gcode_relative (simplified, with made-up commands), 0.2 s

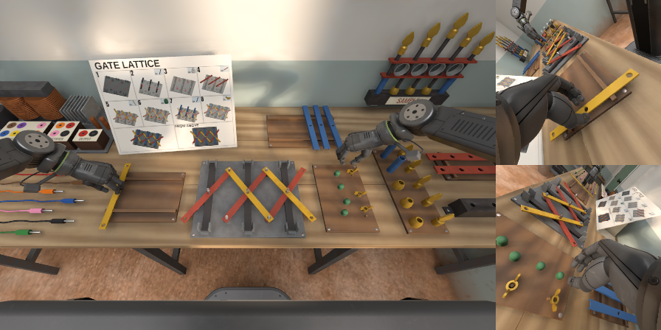R 500 -303 83, 0 0 -100, 18 98 0, 16, tips 13 25 104, 20 54 106, 5 54 105, -8 34 55, -18 33 50. L 422 405 43, 1 0 -100, 0 100 0, 22, tips 13 -22 104, 19 -57 105, 5 -57 105, -8 -34 55, -18 -33 50. Base. Head 0 55. Camera 126 0 597, 57 0 -82, 0 -100 0

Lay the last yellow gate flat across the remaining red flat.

T1 G91 G1 X0.0 Y0.0 Z0.0 A0.0 B0.0 C0.0 S16.0
T2 G91 G1 X-0.1 Y-0.9 Z0.2 A0.0 B0.0 C0.0 S21.7
